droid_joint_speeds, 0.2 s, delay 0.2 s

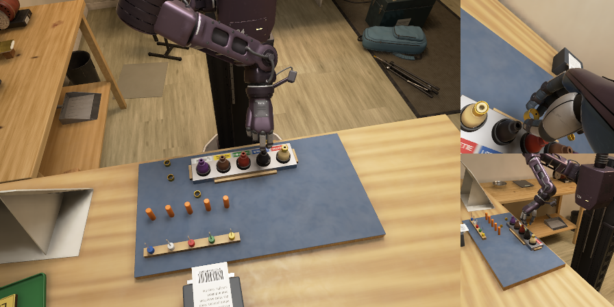R joints 116 18 -126 123 59 -71 123, 465 -23 132, 3 0 -100, 98 -17 3, 10, tips 12 29 104, 21 51 105, 4 52 105, -8 35 47, -18 35 43. Torso joints 682. Base. Camera 914 -144 719, -59 4 -81, 15 99 -6

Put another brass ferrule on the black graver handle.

[0.01, -0.01, 0.00, -0.02, 0.05, 0.00, -0.05, 1.00, 0.000, -0.014, 0.006, 0.000, 0.000, 0.000, 0.000, 0.000, 0.000, 0.000, 0.000, 0.000, 0.000, 0.000, 0.000, 0.000, 0.000, 0.000, 0.00]
